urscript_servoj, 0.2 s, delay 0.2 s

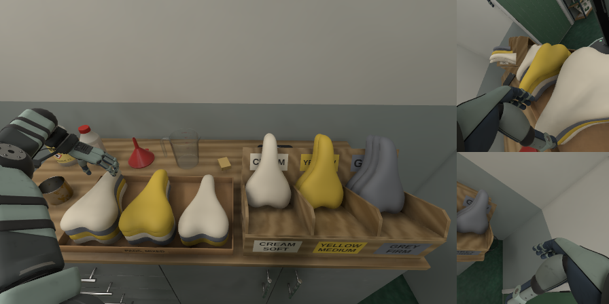R joints 167 -11 -57 96 -43 -39 15, 446 -410 1341, 1 -1 -100, 91 -42 1, 81, tips 13 -10 103, 18 89 104, 3 90 105, -11 90 102. L joints 129 62 4 41 38 -85 -156, 401 603 1047, 7 3 -100, -38 93 0, 71, tips 13 3 104, 18 -81 105, 4 -81 105, -11 -82 102. Torso joints 806. Base. Head 23 41. Camera 131 35 1547, 69 29 -66, 39 -92 0
servoj([2.9143, -0.1887, -0.9905, 1.6701, -0.7469, -0.6824, 0.2688]) # right
rq_move(0) # right
set_thumb([0.013, -0.010, 0.103]) # right
set_index([0.018, 0.089, 0.104]) # right
set_middle([0.003, 0.090, 0.105]) # right
set_ring([-0.011, 0.090, 0.102]) # right
servoj([2.2543, 1.0860, 0.0694, 0.7195, 0.6607, -1.4783, -2.7155]) # left
rq_move(30) # left
set_thumb([0.013, 0.003, 0.104]) # left
set_index([0.018, -0.081, 0.105]) # left
set_middle([0.004, -0.081, 0.105]) # left
set_ring([-0.011, -0.082, 0.102]) # left
set_torso([0.806])
set_base([0.000, 0.000, 0.0000])
set_head([0.3997, 0.7161])

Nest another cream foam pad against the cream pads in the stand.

servoj([2.1416, 1.1342, 0.1660, 0.7189, 0.5683, -1.4379, -2.6769]) # left
rq_move(40) # left
set_thumb([0.013, 0.000, 0.104]) # left
set_index([0.018, -0.078, 0.105]) # left
set_middle([0.004, -0.079, 0.105]) # left
set_ring([-0.011, -0.080, 0.102]) # left
set_base([0.000, 0.000, 0.0003])
